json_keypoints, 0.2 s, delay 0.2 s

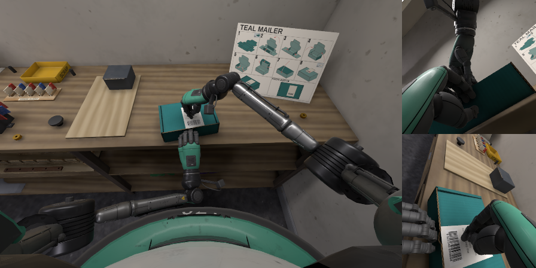R 498 31 953, 3 8 -100, 38 92 9, 0, tips 11 55 118, 19 43 122, 1 54 127, -12 51 121, -28 66 109. L 435 20 901, 95 4 -31, -31 -1 -95, 13, tips 15 -33 124, 21 -61 125, 4 -62 126, -13 -62 122, -28 -64 109. Base. Head -1 55. Camera 80 -1 1437, 56 -1 -83, -2 -100 0
{"right": {"points": [493.6, 20.9, 1072.4, 493.7, 21.5, 952.0, 501.4, 39.8, 953.7], "thumb": [11.1, 55.2, 117.6], "index": [18.7, 43.3, 122.0], "middle": [1.4, 53.5, 127.2], "ring": [-12.3, 50.7, 121.3], "little": [-27.9, 65.5, 109.2]}, "left": {"points": [320.7, 15.4, 938.2, 429.5, 19.8, 885.1, 439.8, 20.3, 916.3], "thumb": [15.3, -33.3, 124.0], "index": [21.0, -60.8, 125.3], "middle": [4.1, -61.5, 126.4], "ring": [-13.0, -62.1, 121.8], "little": [-27.7, -63.5, 109.4]}, "base": [0.0, 0.0, 0.000], "head": [-0.020, 0.955]}

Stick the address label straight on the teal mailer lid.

{"right": {"points": [546.7, -4.0, 1066.2, 546.8, -3.5, 945.8, 554.6, 15.1, 947.6], "thumb": [13.2, 43.1, 123.8], "index": [22.8, 49.1, 123.6], "middle": [3.4, 49.6, 125.2], "ring": [-12.3, 50.9, 121.3], "little": [-27.8, 64.9, 109.2]}, "left": {"points": [320.2, 15.1, 938.4, 428.9, 19.4, 885.0, 439.3, 19.8, 916.8], "thumb": [15.1, -32.6, 123.7], "index": [21.3, -60.8, 125.0], "middle": [4.1, -62.2, 126.5], "ring": [-13.0, -61.7, 122.0]}, "base": [0.0, -0.2, 0.000]}
